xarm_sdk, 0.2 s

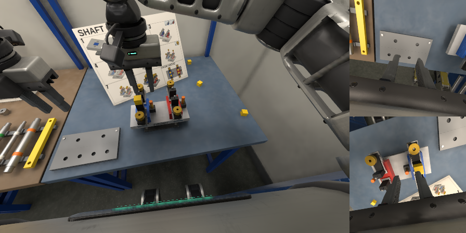R 381 54 201, 0 0 -100, -6 100 0, 32. L 344 284 187, 0 0 -100, 2 -100 0, 36. Base. Head -6 54. Camera 112 -7 426, 58 -6 -81, -10 -100 0
right.set_servo_cartesian([381.1, 53.7, 201.2, 179.9, -0.2, -176.7])
right.set_gripper_position(251)
left.set_servo_cartesian([344.2, 284.2, 186.8, 179.9, -0.1, 1.0])
left.set_gripper_position(276)
base.move(0.0, 0.0, 0.0)
head.move(-5.7, 54.4)

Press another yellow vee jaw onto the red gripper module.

right.set_servo_cartesian([383.4, 2.6, 197.5, 180.0, -0.2, -178.8])
right.set_gripper_position(352)
left.set_servo_cartesian([344.3, 284.0, 186.8, 179.9, -0.1, 1.0])
base.move(0.1, 0.0, 0.0)
head.move(-5.7, 54.2)
